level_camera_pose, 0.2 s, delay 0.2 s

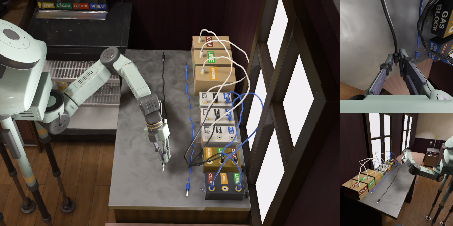R 11 1356 989, 25 91 -34, 90 -35 -27, 15. Base. Camera 1433, 2 74 67, 100 -3 0
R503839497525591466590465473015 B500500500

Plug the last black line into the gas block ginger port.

R505832497536590475576457452000
